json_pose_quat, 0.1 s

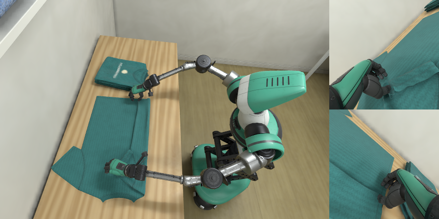R 748 -262 25, 7 -1 -100, 100 1 7, 26, tips 15 26 124, 21 67 125, 4 67 125, -13 68 122, -28 69 109. L 819 246 34, 31 -13 -94, -88 33 -34, 26, tips 15 -26 124, 21 -67 126, 4 -67 126, -13 -67 121, -27 -70 109. Base. Camera 662 675 1134, -8 -61 -79, -99 -1 11
{"right": {"position": [0.748, -0.262, 0.025], "rotation": [0.027, 0.704, 0.710, 0.021], "gripper": 0.026, "thumb": [0.015, 0.026, 0.124], "index": [0.021, 0.067, 0.125], "middle": [0.004, 0.067, 0.125], "ring": [-0.013, 0.068, 0.122], "little": [-0.028, 0.069, 0.109]}, "left": {"position": [0.819, 0.246, 0.034], "rotation": [0.094, -0.560, 0.810, -0.144], "gripper": 0.026, "thumb": [0.015, -0.026, 0.124], "index": [0.021, -0.067, 0.126], "middle": [0.004, -0.067, 0.126], "ring": [-0.013, -0.067, 0.121], "little": [-0.027, -0.070, 0.109]}, "base": [0.000, 0.000, 0.000]}

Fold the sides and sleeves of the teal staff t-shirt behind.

{"right": {"position": [0.760, -0.261, 0.025], "rotation": [0.049, 0.701, 0.710, 0.047], "gripper": 0.025, "thumb": [0.015, 0.027, 0.124], "little": [-0.028, 0.069, 0.110]}, "left": {"position": [0.830, 0.241, 0.035], "rotation": [0.110, -0.550, 0.810, -0.171], "ring": [-0.013, -0.067, 0.122]}}
